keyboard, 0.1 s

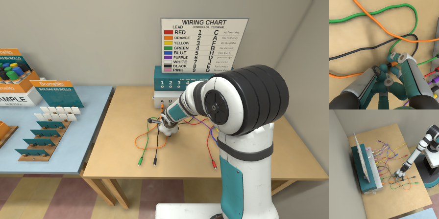R 17 706 532, -5 93 37, 91 -11 39, 24, tips 0 24 106, 24 -8 148, 13 21 145, 5 -10 126, 23 9 79. Base. Head 0 45. Camera 1557, 0 71 71, 100 0 0

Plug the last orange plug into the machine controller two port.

> z11 index -1 1 -1 middle -1 -1 0
